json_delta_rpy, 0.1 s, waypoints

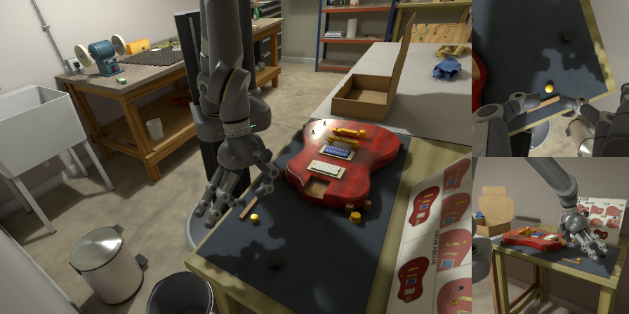R 546 -24 925, 28 1 -96, 31 -95 8, 31, tips 0 -28 158, 30 125 156, 0 26 160, -30 125 157. Base. Camera 995 -121 1386, -81 13 -58, 24 96 -11

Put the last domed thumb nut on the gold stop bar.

{"arm": {"position": {"x": 0.3, "y": -0.7, "z": -26.3}, "rotation": {"roll": -0.9, "pitch": -0.3, "yaw": -1.7}, "thumb": {"thumb_x": 0.0, "thumb_y": 0.0, "thumb_z": 0.1}, "middle": {"middle_x": 0.0, "middle_y": 0.5, "middle_z": -0.1}, "ring": {"ring_x": 0.0, "ring_y": 0.3, "ring_z": 0.1}}, "base": {"forward": 0.1, "left": 0.0, "turn_left": 0.0}}
